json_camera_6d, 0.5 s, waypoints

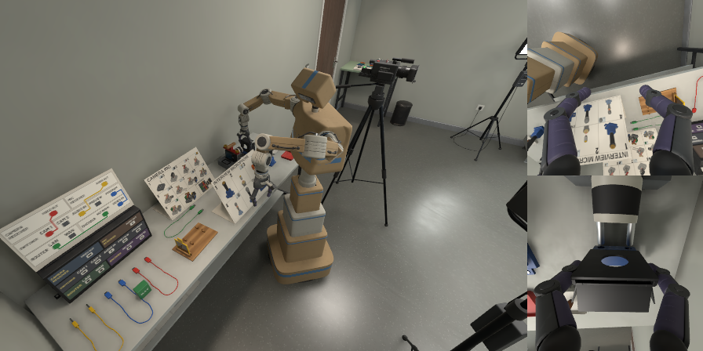R -150 -256 2044, 1 78 63, -77 -40 50, 93, tips 0 -56 146, 0 54 147. L -8 113 1191, 0 78 63, -71 44 -55, 73, tips 0 45 146, 0 -45 147. Base. Camera 2033, 0 -78 -63
{"right": {"position": [-0.150, -0.256, 2.044], "rotation": [-0.634, 0.491, -0.597, -0.773, -0.396, 0.495], "gripper": 0.093, "thumb": [0.000, -0.056, 0.146], "index": [0.000, 0.054, 0.147]}, "left": {"position": [-0.008, 0.113, 1.191], "rotation": [0.706, 0.441, -0.554, -0.708, 0.444, -0.549], "gripper": 0.073, "thumb": [0.000, 0.045, 0.146], "index": [0.000, -0.045, 0.147]}, "base": [0.000, 0.000, 0.000]}

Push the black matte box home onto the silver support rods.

{"right": {"position": [-0.153, -0.254, 2.040], "rotation": [-0.634, 0.488, -0.601, -0.774, -0.400, 0.492], "gripper": 0.078, "thumb": [0.000, -0.016, 0.141], "index": [0.000, -0.005, 0.131]}, "left": {"position": [-0.008, 0.113, 1.191], "rotation": [0.706, 0.441, -0.554, -0.708, 0.444, -0.549], "gripper": 0.074, "thumb": [0.000, 0.045, 0.146], "index": [0.000, -0.045, 0.147]}, "base": [0.000, 0.000, 0.000]}
